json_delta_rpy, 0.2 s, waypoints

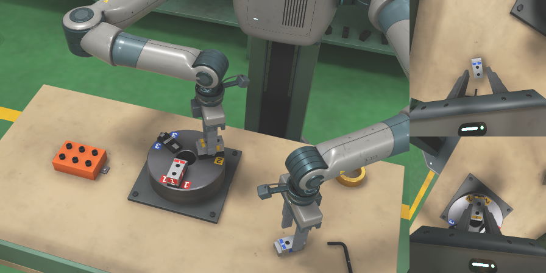R 516 -88 121, 0 0 -100, 87 49 0, 32. L 685 170 63, -1 0 -100, -82 -57 0, 53. Base. Camera 1361 171 1137, -63 -20 -75, -30 95 -1

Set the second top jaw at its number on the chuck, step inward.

{"right": {"position": {"x": -0.8, "y": -0.5, "z": -6.6}, "grip": 0.00}, "left": {"position": {"x": -0.1, "y": 0.1, "z": 0.1}}, "base": {"forward": -0.1, "left": 0.1, "turn_left": 0.0}}
